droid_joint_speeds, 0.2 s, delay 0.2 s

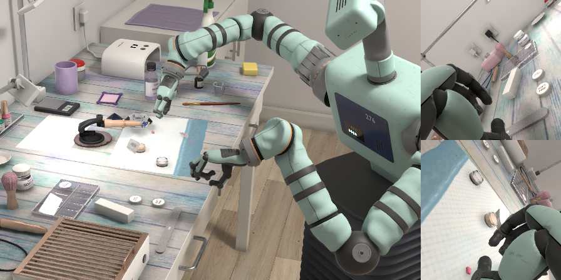R joints -34 91 51 111 124 -53 -23, 481 -449 54, 16 -9 -98, 76 65 7, 8, tips 14 25 90, 15 54 91, 5 36 62. L joints 68 17 -31 117 44 -106 69, 586 -38 87, 38 -17 -91, -82 38 -42, 12, tips 14 -22 90, 15 -57 91, 5 -36 63. Torso joints 81. Camera 1250 1061 855, -47 -76 -46, -86 51 4

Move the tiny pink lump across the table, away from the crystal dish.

[0.08, 0.15, -0.38, -0.11, -0.03, 0.32, -0.32, 0.90, 0.000, 0.000, 0.000, 0.000, 0.000, 0.000, 0.000, 0.000, 0.000, 0.00, 0.00, 0.00, 0.00, 0.00, 0.00, 0.00, 0.85, 0.000, 0.000, 0.000, 0.000, 0.000, 0.000, 0.000, 0.000, 0.000, 0.000]
